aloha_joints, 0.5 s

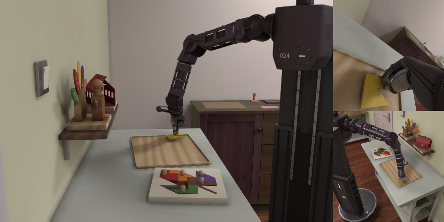R joints 6 82 -80 75 70 -49 162, 76 -585 40, 0 0 -100, -86 -51 0, 9, tips 12 29 105, 21 50 106, 5 50 105, -8 34 53, -18 33 49. Torso joints 825. Base. Camera 1326 472 489, -73 -65 -21, -67 75 0
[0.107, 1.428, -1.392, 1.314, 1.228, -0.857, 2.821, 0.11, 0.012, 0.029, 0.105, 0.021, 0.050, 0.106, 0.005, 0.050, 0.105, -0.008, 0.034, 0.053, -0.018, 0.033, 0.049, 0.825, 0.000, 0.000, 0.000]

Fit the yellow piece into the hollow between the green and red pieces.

[0.200, 1.555, -1.290, 1.558, 0.990, -1.014, 2.715, 0.00, 0.013, 0.034, 0.103, 0.020, 0.046, 0.105, 0.005, 0.050, 0.105, -0.008, 0.034, 0.053, -0.017, 0.033, 0.049, 0.825, 0.000, 0.000, 0.000]
